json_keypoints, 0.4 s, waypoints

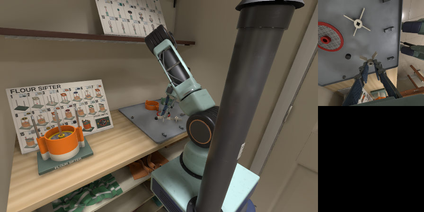R 436 -188 87, 2 43 -90, -100 4 0, 21. Base. Camera -167 374 499, 70 -59 -40, -63 -78 6
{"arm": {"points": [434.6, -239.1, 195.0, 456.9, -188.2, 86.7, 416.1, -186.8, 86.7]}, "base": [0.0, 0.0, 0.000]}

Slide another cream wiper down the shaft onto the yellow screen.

{"arm": {"points": [438.4, -93.2, 269.3, 459.6, -46.6, 160.3, 440.2, -42.0, 160.3]}, "base": [-0.1, -0.1, 0.000]}
